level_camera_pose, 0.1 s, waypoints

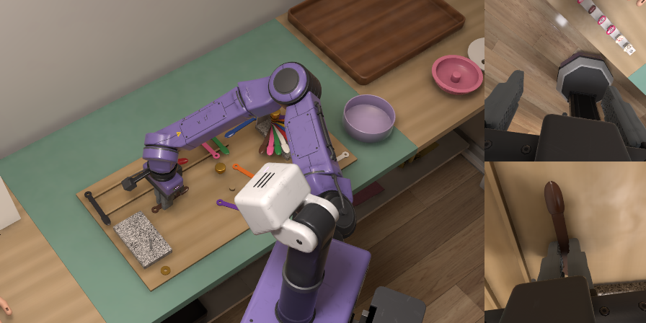R -121 1635 1102, 0 100 0, 67 0 -74, 11. L -394 1329 544, 0 100 0, 37 0 93, 94. Base. Camera 1655, 3 80 60, 100 -4 0
R470909525500600500567500426011 L401832386500600500537500593094 B500500500

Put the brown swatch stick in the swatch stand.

R470905524499600500567501426000 B501500500
